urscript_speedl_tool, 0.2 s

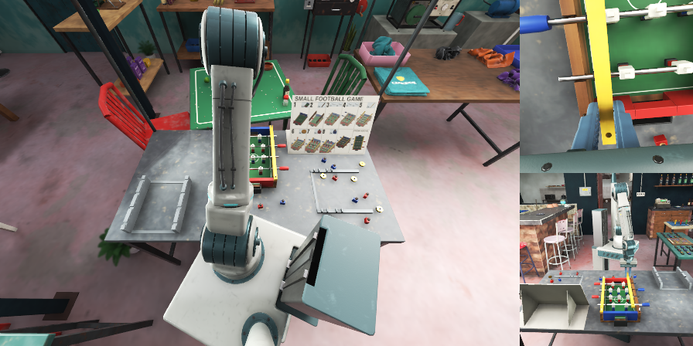R -101 686 494, 0 100 0, 100 0 2, 15. Base. Head -67 56. Camera 813, 0 83 56, 100 0 0

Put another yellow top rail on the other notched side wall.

speedl(in_tool([-0.004, -0.039, 0.012, 0.00, 0.00, 0.00]), a=5)
rq_move(239)
set_base([0.000, 0.000, 0.00])
set_head([0.00, 0.00])
